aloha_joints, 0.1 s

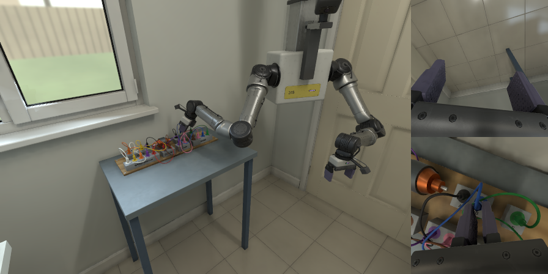R joints 52 24 110 123 -45 -78 -27, -11 -678 890, -28 -45 -85, -85 52 0, 11. L joints 40 13 -62 95 41 -102 64, 448 8 766, 0 0 -100, 0 -100 0, 94. Torso joints 313. Base. Camera 1133 -692 1371, -90 12 -43, 15 99 -5
[0.690, 0.221, -1.084, 1.652, 0.715, -1.782, 1.114, 1.00, 0.914, 0.418, 1.915, 2.154, -0.787, -1.354, -0.470, 0.12, 0.313, 0.000, 0.000, 0.000]

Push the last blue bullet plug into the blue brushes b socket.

[0.690, 0.220, -1.084, 1.651, 0.715, -1.781, 1.113, 1.00, 0.895, 0.418, 1.927, 2.161, -0.741, -1.382, -0.532, 0.00, 0.313, 0.000, 0.000, 0.000]
